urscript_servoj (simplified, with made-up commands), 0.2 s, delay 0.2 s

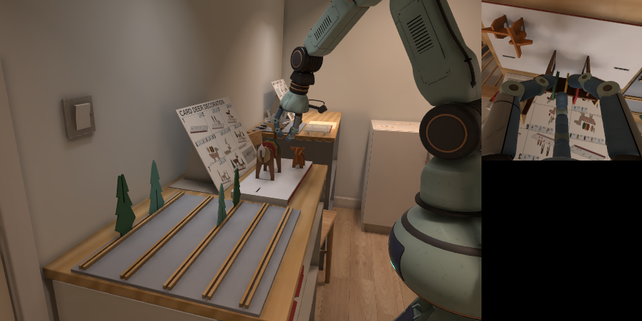R joints 38 15 111 10 34 -108, 397 -304 175, 22 -14 -97, 46 89 -2, 21, tips 0 -19 147, 16 9 147, -16 9 147. Torso joints 285. Base. Camera 205 824 422, 29 -91 -29, -95 -30 0
servoj([0.6635, 0.2616, 1.9324, 0.1822, 0.5905, -1.8870])
rq_move(217)
set_thumb([0.000, -0.019, 0.147])
set_index([0.016, 0.009, 0.147])
set_middle([-0.016, 0.009, 0.147])
set_torso([0.285])
set_base([0.000, 0.000, 0.0000])

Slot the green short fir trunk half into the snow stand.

servoj([0.4787, 0.2489, 1.8885, -0.0169, 0.7145, -1.2604])
set_thumb([0.000, -0.019, 0.146])
set_middle([-0.016, 0.009, 0.146])
